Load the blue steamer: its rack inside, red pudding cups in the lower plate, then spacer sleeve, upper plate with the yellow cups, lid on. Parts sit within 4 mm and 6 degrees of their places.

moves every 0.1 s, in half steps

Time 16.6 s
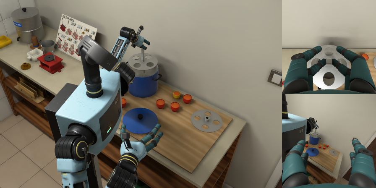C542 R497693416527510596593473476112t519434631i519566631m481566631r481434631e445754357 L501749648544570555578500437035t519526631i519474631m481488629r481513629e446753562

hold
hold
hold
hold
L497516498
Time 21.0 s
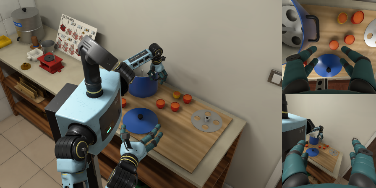C542 R497693416527510596593473476112t519434631i519566631m481566631r481434631e445754357 L524788604508600499581492441060t519538631i519462631m481463631r481538631e454750569

L531608445473500514500
L521620461481500511500
L516620470487500507500
L510600477491500505500e524524486
L507574482493500502500
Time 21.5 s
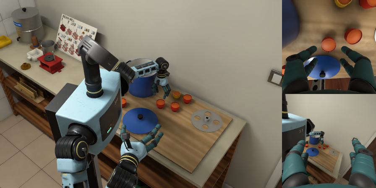C542 R497694416527510596593473476112t519434631i519566631m481566631r481434631e445754357 L529810597501599486581491442060t519538631i519462631m481463631r481538631e461754568

L503542490
hold
hold
hold
hold
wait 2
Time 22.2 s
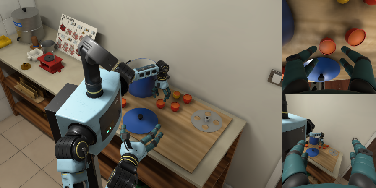C542 R497694416527510596593473476112t519434631i519566631m481566631r481434631e445754357 L529816596501599485581491442060t519538631i519462631m481463631r481538631e462756567

L497498500
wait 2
L496512499499500502500
L494528498
L494544498
L496552499500498500500
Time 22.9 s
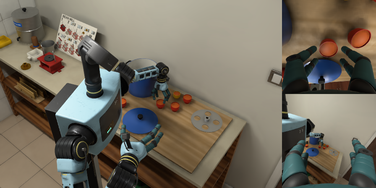C542 R497694416527510596593473476112t519434631i519566631m481566631r481434631e445754357 L529821596500599484581491442060t519538631i519462631m481463631r481538631e463756567

L498550499
L498542499
L498526499
hold
hold
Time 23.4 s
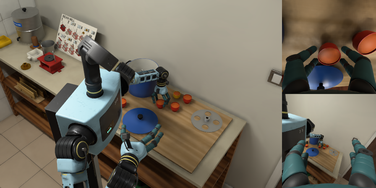C542 R497694416527510596593473476112t519434631i519566631m481566631r481434631e445754357 L529828596500599484582491443060t519538631i519462631m481463631r481538631e465758566

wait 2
Lt500495500i500505500m500505500r500495500
hold
Lt500495500i500505500r500495500
Lt500495500i500505500m500505500r500495500
Lt500495500i500505500m500505500r500495500
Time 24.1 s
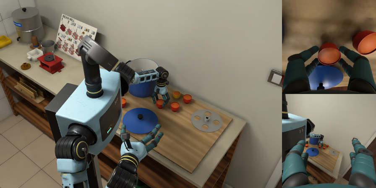C542 R497694416527510596593473476112t519434631i519566631m481566631r481434631e445754357 L529828596500599484582491443049t519532631i519467631m481467632r481533631e465758566

Lt500495500i500505500m500506500r500495500
Lt500499500i500501500m500506500r500495500
Lt500497499i500505499m500505499r500495499
Lt500493499i500510498m500510498r500490498
Lt500490497i500515496m500514496r500486496
L497488500t500491498i500514497
L497468500r500487497
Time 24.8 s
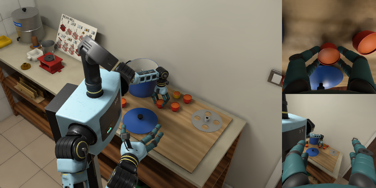C542 R497694416527510596593473476112t519434631i519566631m481566631r481434631e445754357 L529827596500599484582491443041t519528631i519470631m481471631r481529631e464757566

L496440505500494500500e486492504
L490412513500486500500e482488506
L484392523502474501500e483486509
L481382533503462502500
L479380539503456502500e483470522
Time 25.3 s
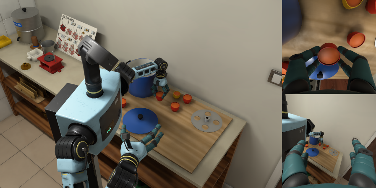C542 R497694416527510596593473476112t519434631i519566631m481566631r481434631e445754357 L527810599502599485588492454041t519528631i519471631m481472631r481528631e461755567

L479378542503452502500e482462529
L476382543503452502500e481452533
L478386541503450502500e484450533
L478398541502450501500e492458527
L479414542503450500500
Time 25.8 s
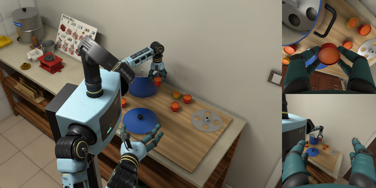C542 R497693416527510596593473476112t519434631i519566631m481566631r481434631e445754357 L523786608505599489599493487041t519528631i519471631m481472631r481528631e457746573

L479436542503452500500
L479456542502452501500
L478474541500452500500
L478486541500452500500
L476494543501452498500
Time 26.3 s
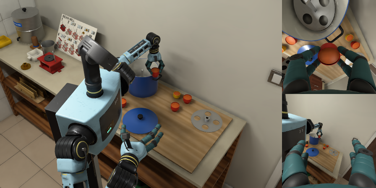C542 R497694416527510596593473476112t519434631i519566631m481566631r481434631e445754357 L519777617509599492597493523041t519528631i519471631m481472631r481528631e458744575

L476498543501452498500
L478498541501450498500
L478498541501450498500
L478498541501450498500
L478500541500452497500
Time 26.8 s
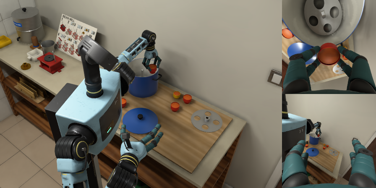C542 R497693416527510596593473476112t519434631i519566631m481566631r481434631e445754357 L514776627512599496583492556041t519528631i519471631m481472631r481528631e458744575

L478500541500452497500e510504500
L479500539498454496500
L481500536501458496500
L485500529500466497500
L489498517501476498500
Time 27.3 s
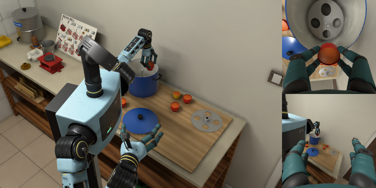C542 R497693416527510596593473476112t519434631i519566631m481566631r481434631e445754357 L511777635516599499560491579041t519528631i519471631m481472631r481528631e460744575

L494498508
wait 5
L498496496
hold
hold
hold
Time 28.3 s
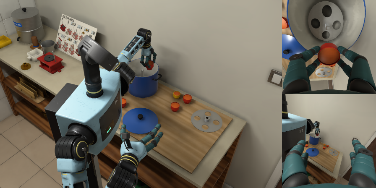C542 R497693416527510596593473476112t519434631i519566631m481566631r481434631e445754357 L510777636516599501556491582041t519528631i519471631m481472631r481528631e460744575

L498518499
L498542499
L500572497
L500594497
L499606494e505534478
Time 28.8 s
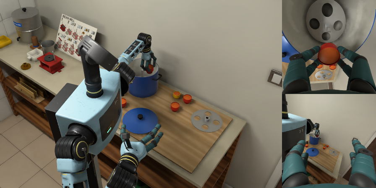C542 R497693416527510596593473476112t519434631i519566631m481566631r481434631e445754357 L510787636516599500556491582041t519528631i519471631m481472631r481528631e460747574

L499610494e510534477
L499612494e515532478
L501610496
L501600496501500498500
L501586496
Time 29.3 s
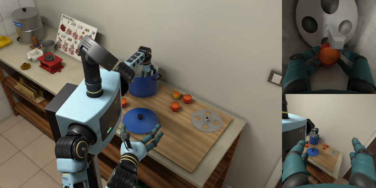C542 R497693416527510596593473476112t519434631i519566631m481566631r481434631e445754357 L511809636516599500556491582041t519528631i519471631m481472631r481528631e463752570

L501568496
L501552496
L500538497
L498530499
hold
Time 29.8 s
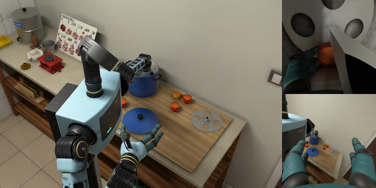C542 R497694416527510596593473476112t519434631i519566631m481566631r481434631e445754357 L511823635516599500556490582041t519528631i519471631m481472631r481528631e466754569

L497508500
hold
hold
hold
Lt500494499i501509498m501509498r501491498
L498500499t500498500i500503500m500503500r500497500
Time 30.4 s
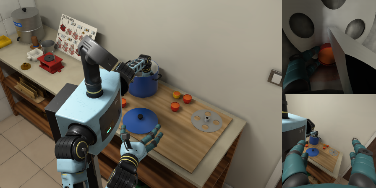C542 R497694416527510596593473476112t519434631i519566631m481566631r481434631e445754357 L511824635516599501556490582041t519528631i519471631m481472631r481528631e466754569

Lt500501500i500499500m500499500r500501500
L497496500t500503500i500497500m500497500r500503500
L497482500t500504500i500496500m500496500r500504500
L496460502
L496426502e480494502
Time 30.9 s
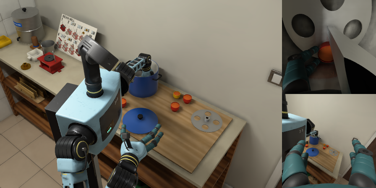C542 R497694416527510596593473476112t519434631i519566631m481566631r481434631e445754357 L511820636516599501556490582049t519533631i519467631m481468631r481533631e465754569

L494398501
L494374501m500498500
L496362499t500501500
L502358497499496502500r500501500e488470521
L517364491499492502500e504472521
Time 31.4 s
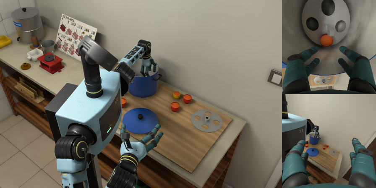C542 R497693416527510596593473476112t519434631i519566631m481566631r481434631e445754357 L511794636516599501555490583051t519534631i519467631m481466631r481533631e460750572

L553398476499478502500e522484517
L588440460499466502500e530486516
L614488447497458500500e543498511
L622522444497454500500i500499500
L620548445497454500500
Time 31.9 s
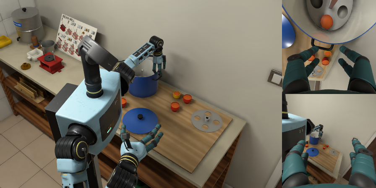C542 R497694416527510596593473476112t519434631i519566631m481566631r481434631e445754357 L528785628514599504535491593051t519534631i519467631m481466631r481534631e466748574

L616562447500456500500
L615570449500456500500
L612572449501456498500
L612574449500456497500
L611574450501458496500e590514474
